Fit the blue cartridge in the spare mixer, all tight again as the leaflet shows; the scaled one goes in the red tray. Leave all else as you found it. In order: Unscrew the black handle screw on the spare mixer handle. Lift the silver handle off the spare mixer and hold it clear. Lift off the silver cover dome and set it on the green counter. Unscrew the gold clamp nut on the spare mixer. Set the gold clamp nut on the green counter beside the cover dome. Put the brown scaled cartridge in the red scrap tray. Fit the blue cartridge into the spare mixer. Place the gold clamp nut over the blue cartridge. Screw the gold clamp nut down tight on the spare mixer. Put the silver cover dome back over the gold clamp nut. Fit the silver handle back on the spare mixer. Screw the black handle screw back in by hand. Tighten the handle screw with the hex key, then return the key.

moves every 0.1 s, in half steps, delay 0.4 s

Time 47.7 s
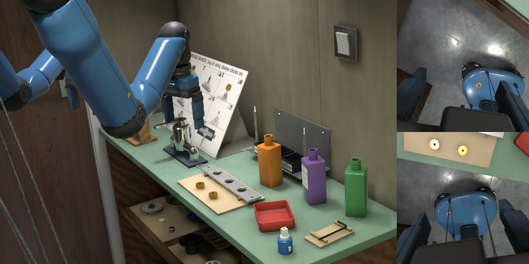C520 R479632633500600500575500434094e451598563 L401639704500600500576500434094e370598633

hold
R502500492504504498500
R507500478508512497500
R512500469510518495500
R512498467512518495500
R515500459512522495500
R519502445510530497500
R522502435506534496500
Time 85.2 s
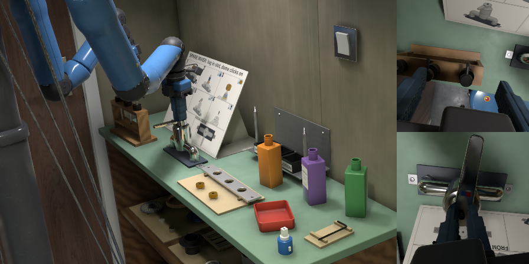C520 R471661730500600500447499584015e445606654 L434638776516597519547510412094e379618710

R500500500500610500500
R500500500500610500500
R500500500500610502500
R500500500500610502500
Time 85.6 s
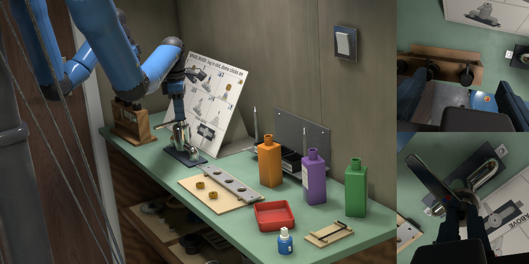C520 R471661729500600500526500597015e445606654 L434638776516597519547510412094e379617710

R500500500500608500500
R500500500498608500500
R500500498498610500500
R500500498500610500500
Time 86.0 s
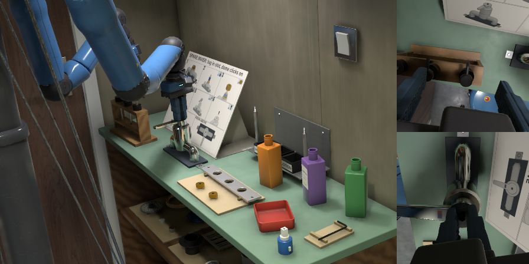C520 R471661730499600501593500536015e445606654 L434638776516597519547510412094e379617710

R500500500500610500500
R500500500500610500500
R500498500500610500500
R498498500500610500500
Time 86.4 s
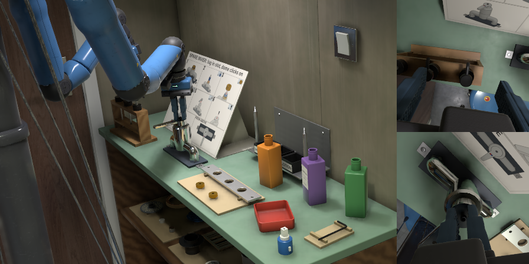C520 R471661729500600500590500456015e445606654 L434638776516597519547510412094e379618710

R498500500500608500500
R500500500500608500500
R500500500500610502500
R500500500500610502500
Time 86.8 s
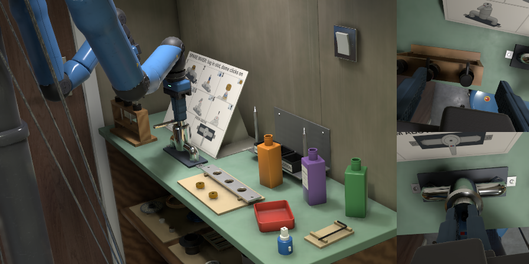C520 R471661730500600500527500404015e445606654 L434638776516597519547510412094e379618710

R500500498500610500500
R500498498500610500500
R500500500500610500500
R500500500498610500500
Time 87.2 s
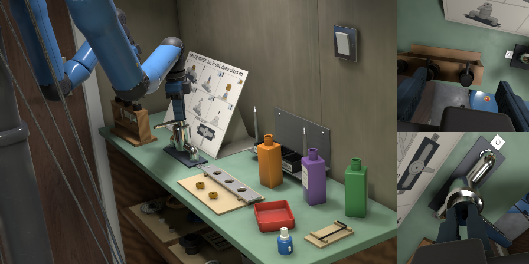C520 R471661730499600500447500415015e445606654 L434638776516597519547510412094e379617710

R500500500498602500500
R500500500500562500500
R500500500500522500500
hold
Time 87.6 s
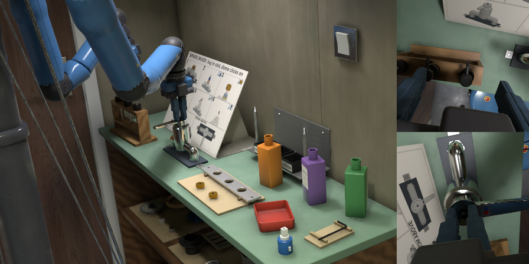C520 R471661729499600500402499482015e445606654 L434638776516597519547510412094e379618710

R500498498500500500485
hold
R500500500
hold
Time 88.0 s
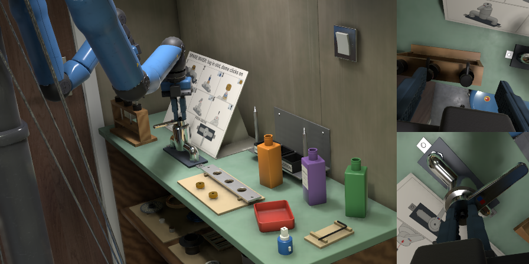C520 R471661730499600500401499510015e445606654 L434638776516597519547510412094e379617710

hold
hold
R500500500500492500500
R500500500500454500500
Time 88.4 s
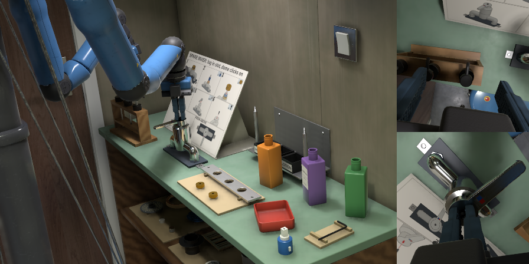C520 R471661729499600500401499510007e445606654 L434638776516597519547510412094e379617710

R500500500502412500500
R500500500502394500500
R500500500500392500500
R502500500500390498500
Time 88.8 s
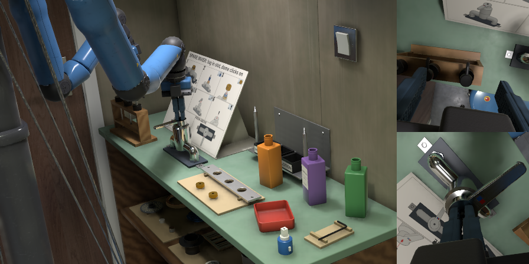C520 R471661729499600500400499495007e445606654 L434638776516597519547510412094e379618710

R502500502502390500500
R502500502502390500500
R502500502502390500500
R504500502500390500500
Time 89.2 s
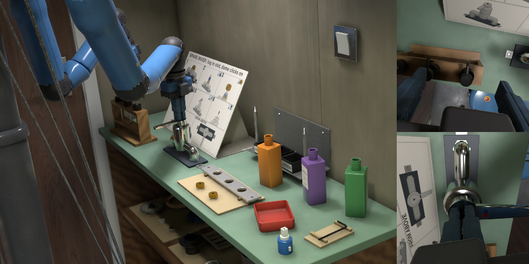C520 R470661729500600500444500417007e445606654 L434638776516597519547510412094e379617710

R504500502500392500500
R504500504502392498500
R502500504502390498500
R502500504502390500500
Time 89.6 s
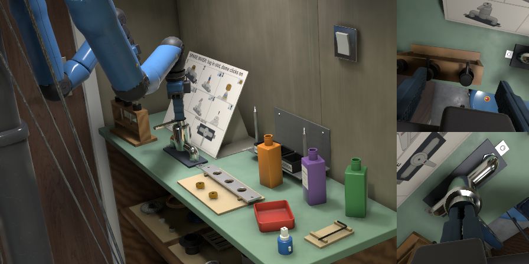C520 R470661729499600500513500401007e445606654 L434638776516597519547510412094e379617710

R502500504502390500500
R502500506502390500500
R502500506502390500500
R502500506502390500500
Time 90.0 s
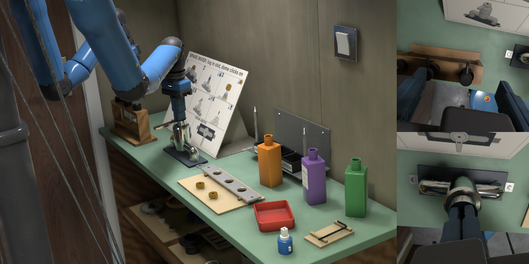C520 R471661729499600500587500451007e445606654 L434638776516597519547510412094e379618710

R500500506502390500500
R500500506502390500500
R500500506502390500500
R500500504502390500500
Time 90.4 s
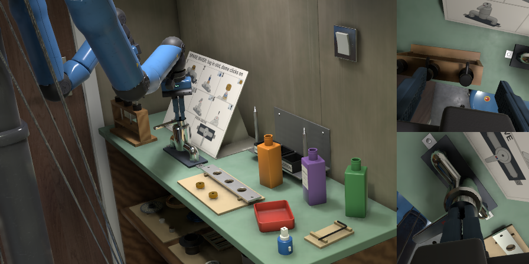C520 R471661729499600499598501522007e445606654 L434638776516597519547510412094e379618710

R500502504502390500500
R500502504502392500500
R498502504502392500500
R498502504502390502500
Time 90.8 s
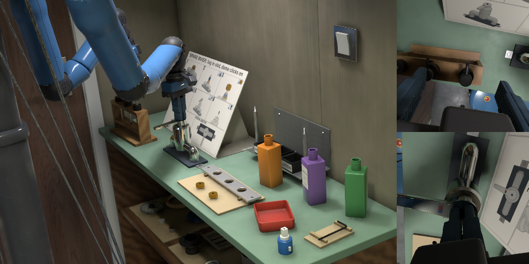C520 R471661729500600499549501587007e445606654 L434638776516597519547510412094e379618710

R498502504502390502500
R498502504502390500500
R498502502502398500500
R500502502502436500500
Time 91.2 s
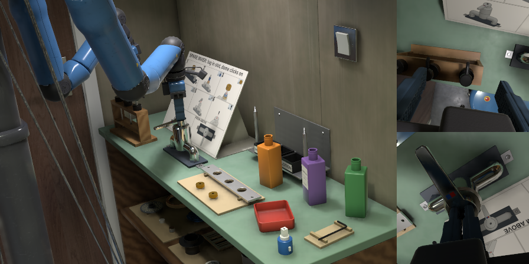C520 R471661729500600500469500595007e445606654 L434638776516597519547510412094e379617710

hold
R500502502500496500500
hold
hold
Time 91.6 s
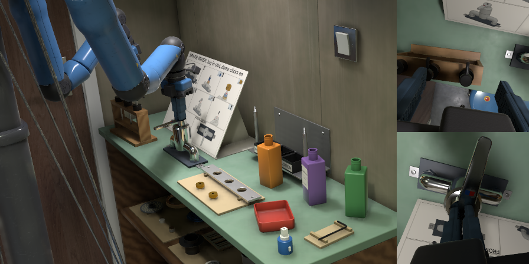C520 R471661729500600500416500554007e445606654 L434638776516597519547510412094e379618710

R500502502500502500510
R500502502500502502508
hold
hold
hold
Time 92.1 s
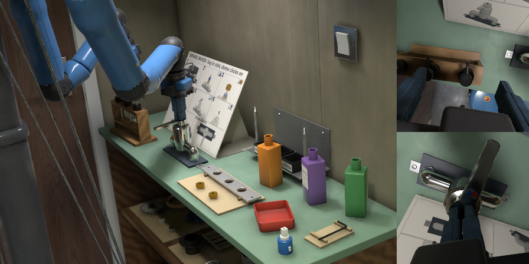C520 R471661729500600500415500552007e445606654 L434638776516597519547510412094e379617710

hold
R498498500502508500500
R498498500500546500500
R500500498500588500500
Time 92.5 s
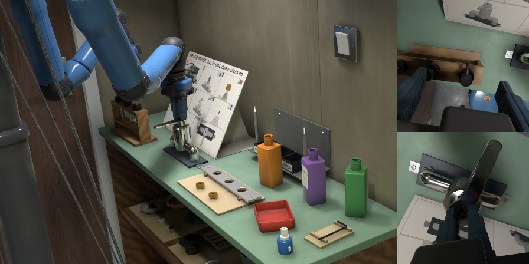C520 R471661730499600500415500552015e445606654 L434638776516597519547510412094e379618710

R500500500500606500500
R500500500498610500500
R500500500498610500500
R500500500500610500500
